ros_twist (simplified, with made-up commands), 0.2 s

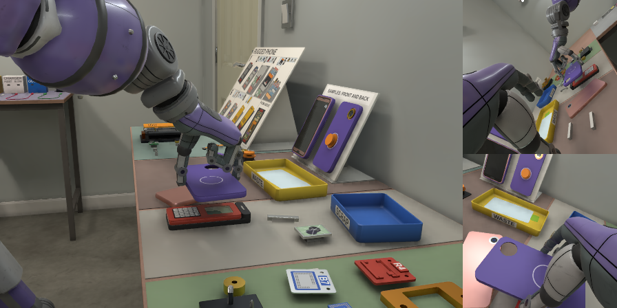R 412 -213 69, 0 28 -96, 100 2 0, 52, tips 15 1 125, 15 91 126, 6 45 62, -10 43 56. L 395 108 138, 33 -45 -83, -16 84 -52, 83, tips 15 2 124, 24 -95 125, 6 -95 125, -10 -40 66. Base. Camera 262 -834 268, 28 93 -25, 96 -28 1

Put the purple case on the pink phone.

right_twist: {linear: {x: -0.002, y: 0.055, z: -0.006}, angular: {x: 0.00, y: 0.00, z: -0.66}}
right_gripper: {position: 0.036}
right_thumb: {thumb_x: 0.000, thumb_y: 0.000, thumb_z: 0.000}
right_index: {index_x: 0.000, index_y: 0.000, index_z: 0.000}
right_middle: {middle_x: 0.000, middle_y: 0.000, middle_z: 0.000}
right_ring: {ring_x: 0.000, ring_y: 0.000, ring_z: 0.000}
left_twist: {linear: {x: 0.000, y: 0.000, z: 0.000}, angular: {x: 0.00, y: 0.00, z: 0.00}}
left_gripper: {position: 0.083}
left_thumb: {thumb_x: 0.000, thumb_y: 0.000, thumb_z: 0.000}
left_index: {index_x: 0.000, index_y: 0.000, index_z: 0.000}
left_middle: {middle_x: 0.000, middle_y: 0.000, middle_z: 0.000}
left_ring: {ring_x: 0.000, ring_y: 0.000, ring_z: 0.000}
cmd_vel: {linear: {x: 0.000, y: 0.000}, angular: {z: 0.00}}
